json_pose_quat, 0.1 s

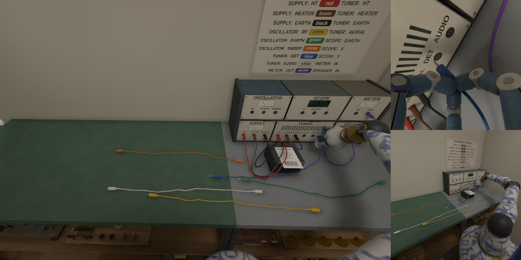R 638 -416 68, 65 -2 -76, -76 2 -65, 1, tips 0 -9 130, 9 2 133, -8 2 133. Base. Head 1 39. Camera 26 152 620, 78 2 -63, 2 -100 0
{"arm": {"position": [0.638, -0.416, 0.068], "rotation": [0.241, -0.656, 0.672, -0.246], "gripper": 0.001, "thumb": [0.000, -0.009, 0.130], "index": [0.009, 0.002, 0.133], "middle": [-0.008, 0.002, 0.133]}, "base": [0.000, 0.000, 0.000], "head": [0.020, 0.680]}

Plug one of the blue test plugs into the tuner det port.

{"arm": {"position": [0.644, -0.416, 0.046], "rotation": [0.255, -0.677, 0.647, -0.242], "gripper": 0.000, "thumb": [0.000, -0.001, 0.125], "index": [-0.010, -0.005, 0.118], "middle": [0.011, -0.006, 0.118]}, "head": [0.020, 0.682]}
